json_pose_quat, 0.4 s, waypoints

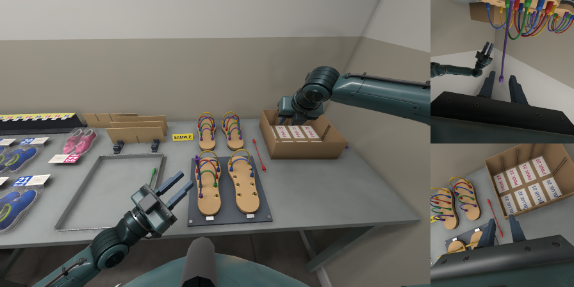R 581 -288 216, 54 -9 -84, -20 -98 -2, 30. L 389 58 172, 65 -73 18, 73 68 11, 30. Base. Camera 113 -6 540, 75 -5 -66, -7 -100 0
{"right": {"position": [0.581, -0.288, 0.216], "rotation": [0.019, 0.953, -0.100, 0.285], "gripper": 0.030}, "left": {"position": [0.389, 0.058, 0.172], "rotation": [0.719, 0.294, 0.567, -0.274], "gripper": 0.030}, "base": [0.000, 0.000, 0.000]}

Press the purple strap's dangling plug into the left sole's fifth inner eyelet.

{"left": {"position": [0.386, 0.053, 0.201], "rotation": [0.820, 0.164, 0.470, -0.281]}}
